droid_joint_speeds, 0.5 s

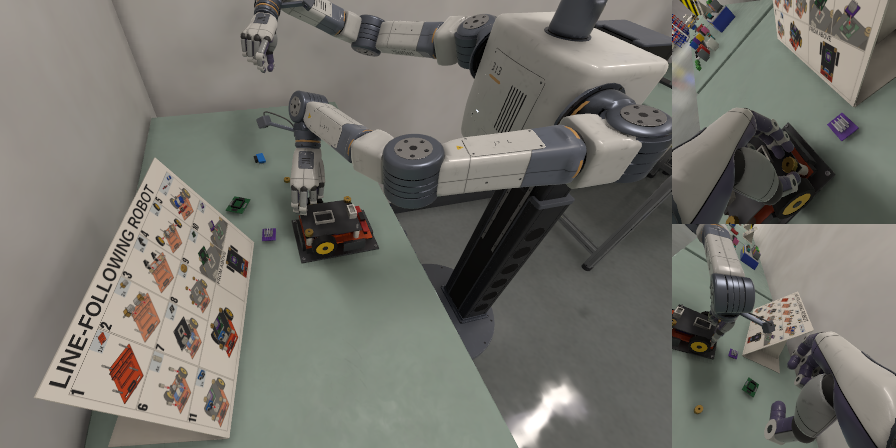R joints 64 57 -37 78 115 -82 -51, 588 -320 288, 12 32 -94, 35 87 34, 27, tips 17 18 106, 16 76 107, 6 44 74, -10 40 66, -22 39 59. L joints 81 -8 -93 64 61 -115 144, 556 -41 87, 0 0 -100, -25 -97 0, 25, tips 15 -27 124, 23 -67 125, 7 -67 125, -10 -40 66, -21 -39 60. Torso joints 721. Base. Camera 646 549 657, -20 -65 -73, -97 25 4

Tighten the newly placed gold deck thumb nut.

[0.00, 0.00, 0.00, 0.00, 0.00, 0.00, 0.00, 0.72, 0.000, 0.000, 0.000, 0.000, 0.000, 0.000, 0.000, 0.000, 0.000, 0.000, 0.000, 0.000, 0.000, 0.000, 0.000, 0.00, 0.00, 0.00, 0.00, 0.00, 0.00, 0.01, 0.89, 0.001, -0.016, 0.000, 0.000, 0.017, 0.000, 0.000, 0.017, 0.000, 0.000, 0.000, 0.000, 0.000, 0.000, 0.000, 0.000, 0.000, 0.000, 0.000]
